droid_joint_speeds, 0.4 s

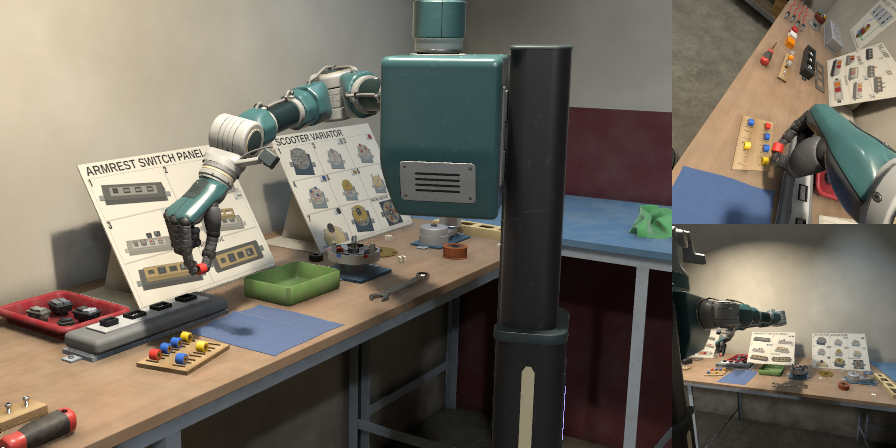R joints 87 47 -100 123 71 -46 21, 432 -3 143, -3 0 -100, 48 88 -1, 2, tips 15 34 125, 16 59 126, 7 44 65, -10 41 58, -22 41 53. Torso joints 730. Base. Camera -149 1330 515, 25 -95 -21, -97 -26 0

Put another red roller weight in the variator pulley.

[-0.02, 0.92, -0.10, 0.28, 0.30, 0.12, -0.59, 0.99, 0.000, 0.000, 0.000, 0.000, 0.000, 0.000, 0.000, 0.000, 0.000, 0.000, 0.000, 0.000, 0.000, 0.000, 0.000, 0.007, 0.000, 0.000, 0.000]
